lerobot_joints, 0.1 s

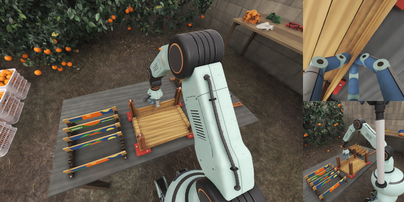R joints -1 37 95 -1 44 2, 495 8 69, -8 -1 -100, 100 0 -8, 2, tips 0 -14 146, 5 4 146, -6 4 145. Torso joints 277. Base. Head -18 52. Camera 44 186 721, 59 -20 -79, -32 -95 0
{"j1.pos": -1.1, "j2.pos": 37.2, "j3.pos": 95.5, "j4.pos": -0.7, "j5.pos": 44.5, "j6.pos": 1.5, "grip.pos": 2, "thumb_x.pos": 0.0, "thumb_y.pos": -13.8, "thumb_z.pos": 146.2, "index_x.pos": 5.3, "index_y.pos": 4.0, "index_z.pos": 145.7, "middle_x.pos": -5.8, "middle_y.pos": 4.0, "middle_z.pos": 145.3, "t1.pos": 277.3, "forward.pos": 0.0, "left.pos": 0.0, "turn_left.pos": 0.0, "pan.pos": -18.5, "tilt.pos": 51.9}

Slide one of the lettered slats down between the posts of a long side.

{"j1.pos": -1.0, "j2.pos": 38.4, "j3.pos": 95.6, "j4.pos": -0.7, "j5.pos": 43.0, "j6.pos": 1.4, "grip.pos": 0, "thumb_x.pos": 0.0, "thumb_y.pos": -1.0, "thumb_z.pos": 139.6, "index_x.pos": -8.9, "index_y.pos": -5.5, "index_z.pos": 135.0, "middle_x.pos": 8.9, "middle_y.pos": -5.3, "middle_z.pos": 135.3, "t1.pos": 277.4, "forward.pos": -0.1, "left.pos": -0.1, "turn_left.pos": 0.0, "pan.pos": -18.4, "tilt.pos": 51.9}
